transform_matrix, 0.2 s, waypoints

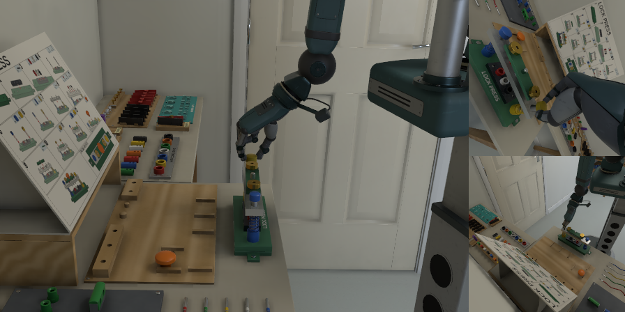R 218 407 129, 31 1 -95, -2 100 0, 10, tips 15 30 124, 15 64 125, 7 44 63. Base. Camera -808 759 558, 89 -27 -37, -28 -96 3
matrix: -0.951 -0.024 0.308 0.218 -0.023 1.000 0.008 0.407 -0.308 0.000 -0.951 0.129; gripper: 0.010; thumb: 0.015 0.030 0.124; index: 0.015 0.064 0.125; middle: 0.007 0.044 0.063
base: 0.000 0.000 0.000

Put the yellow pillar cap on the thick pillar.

matrix: -0.951 -0.030 0.307 0.218 -0.029 1.000 0.009 0.407 -0.307 0.000 -0.952 0.122; gripper: 0.000; thumb: 0.016 0.041 0.121; index: 0.017 0.053 0.122
